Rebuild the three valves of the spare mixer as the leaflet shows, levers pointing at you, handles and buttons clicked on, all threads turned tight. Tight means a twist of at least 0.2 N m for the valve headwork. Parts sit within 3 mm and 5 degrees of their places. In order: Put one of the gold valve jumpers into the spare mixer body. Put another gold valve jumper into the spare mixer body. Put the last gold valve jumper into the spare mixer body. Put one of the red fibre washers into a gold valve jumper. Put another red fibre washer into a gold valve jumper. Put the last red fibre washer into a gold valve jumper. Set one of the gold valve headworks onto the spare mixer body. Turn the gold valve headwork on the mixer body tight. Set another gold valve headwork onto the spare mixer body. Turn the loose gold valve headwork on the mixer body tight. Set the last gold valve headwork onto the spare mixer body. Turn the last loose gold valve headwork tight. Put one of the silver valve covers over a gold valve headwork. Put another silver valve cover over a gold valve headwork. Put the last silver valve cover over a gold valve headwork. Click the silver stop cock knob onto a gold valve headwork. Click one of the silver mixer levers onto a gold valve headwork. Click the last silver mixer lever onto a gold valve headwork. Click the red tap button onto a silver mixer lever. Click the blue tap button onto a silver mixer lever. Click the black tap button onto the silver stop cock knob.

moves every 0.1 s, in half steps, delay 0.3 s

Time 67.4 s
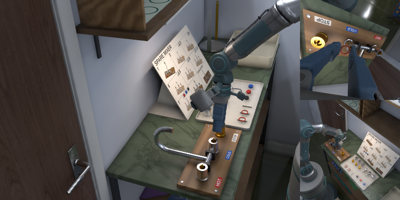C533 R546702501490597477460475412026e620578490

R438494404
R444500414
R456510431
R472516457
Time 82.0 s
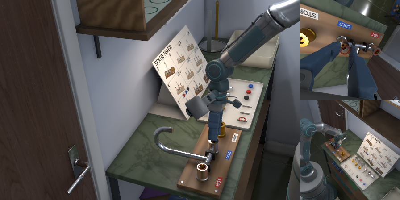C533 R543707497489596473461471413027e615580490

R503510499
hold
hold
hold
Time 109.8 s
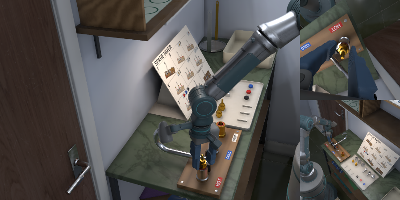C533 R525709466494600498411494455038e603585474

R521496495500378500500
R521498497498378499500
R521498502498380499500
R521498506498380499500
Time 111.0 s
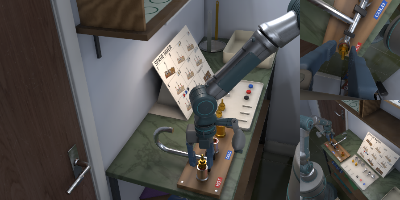C533 R534709467507600499599493486038e603585474

R489496513502378501500
R487496507502396501500
R491496500502440501500
R496498496
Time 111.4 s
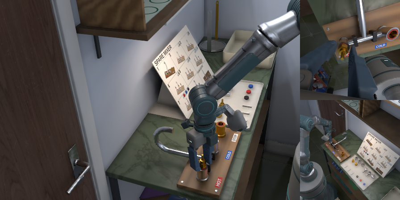C533 R533709471506600504576493565038e603585474

hold
hold
R503498499500500500462
hold
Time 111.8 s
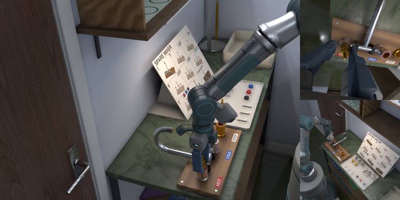C533 R531709471503600506547493588038e603585473

hold
hold
hold
hold
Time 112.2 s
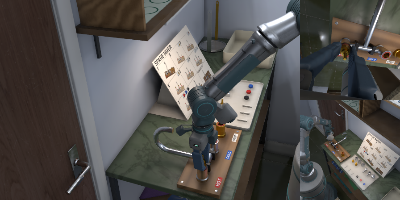C533 R531709471504600507547492588025e603585473

R503498499499502502500
R505498498499518502500
R506498496499540502500
R508498493497570501500
R510498489497596501500
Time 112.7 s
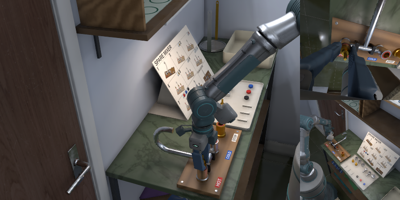C533 R531709471504600507548492588025e602585473

R509498487498612504500
R507498486498618504500
R503498486498620504500
R501498485498622504500
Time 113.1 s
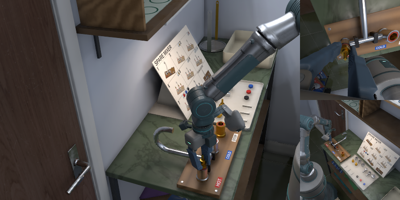C533 R533709470507600504586492551025e602585473

R496498485498622504500
R493498487500620504500
R492498489500620504500
R488498492501620503500
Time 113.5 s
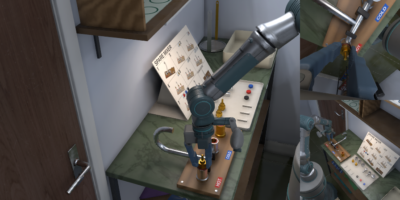C533 R533709467508600498595492470025e602586474

R487498494503622504500
R486498497503622504500
R487498500503620504500
R487498504504620502500
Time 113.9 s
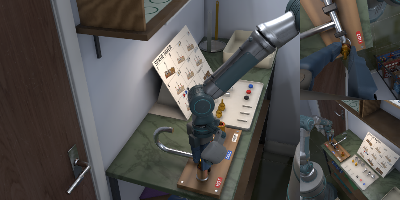C533 R531709465505600493541492409025e602585474

R487498507504620502500
R490498511504622500500
R492498512504620500500
R495498515504620500500
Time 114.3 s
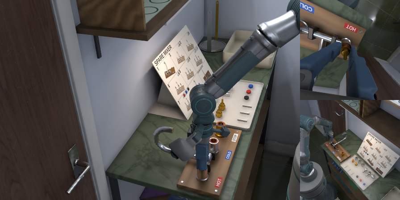C533 R529709465498600492459492409025e603585475

R497498514505620498500
R501498516504622497500
R504498515504620497500
R508498515502620496500
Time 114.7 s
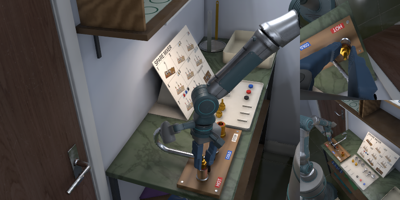C533 R526709467492600496405492470025e604584474

R511498514501620498500
R513498511499618497500
R512498508499584497500
R507498504499540497500
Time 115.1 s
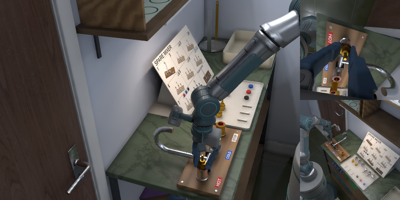C533 R527709470493600504414492551025e604584474

hold
R504498500
hold
R504498500498498499513
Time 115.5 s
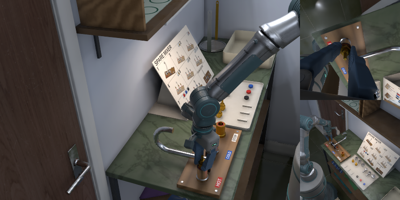C533 R528709471495600507448492585025e604585473

hold
hold
hold
hold
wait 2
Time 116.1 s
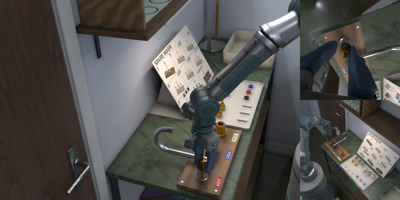C533 R528709471496600506447492585038e604585473

R503498499
R502498501
R501498503
R499498502500492500500
R496498500500474500500
R493498496500446500500
R490496493500416500500
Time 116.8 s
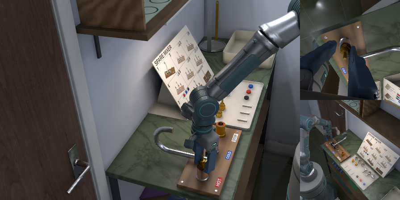C533 R528709471496600506447493585038e603585473

R490496488500394500500
R495496484500384500500
R498498481500380500500
R504498479499378502500
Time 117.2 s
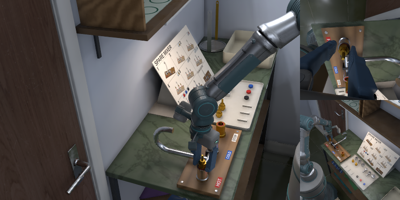C533 R526709471495600504422493562038e603585474

R507498481499378502500
R512496481500378500500
R513496484498380499500
R516498486498380499500
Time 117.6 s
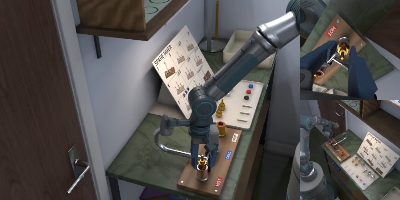C533 R525709467493600499401493485038e603585473

R520498492498378499500
R523496494500378500500
R523496498498378499500
R521498502498380499500
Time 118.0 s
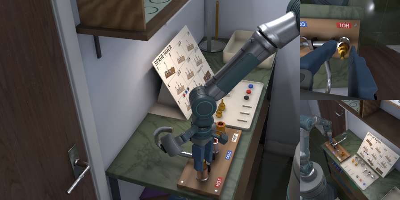C533 R527709464496600495446493416038e603585473

R521498506498380499500
R520498510500378500500
R518498513500378500500
R514498516501378498500
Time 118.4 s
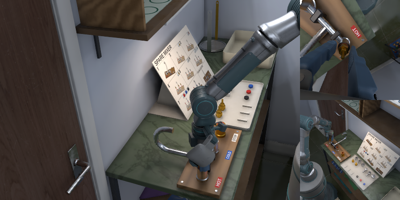C533 R531709464502600493527493404038e603585474

R510498516501380498500
R504498518500380500500
R502498519500380500500
R499496520502378501500
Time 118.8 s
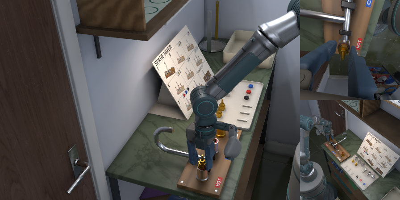C533 R534709466506600497590493456038e603585474

R494496517502378501500
R489496513502378501500
R487498507501398498500
R491498500500440500500
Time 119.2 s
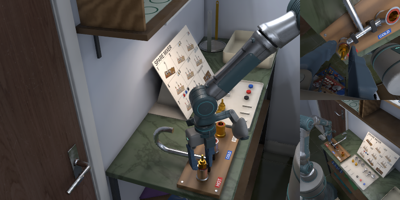C533 R534709470506600502592493538038e603585474

R496498496
R502496496502498501500
hold
hold
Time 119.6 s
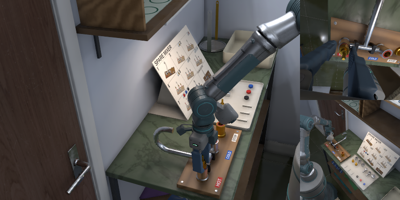C533 R531709472504600506548493588038e602585474

R503498499499500502462
hold
hold
hold
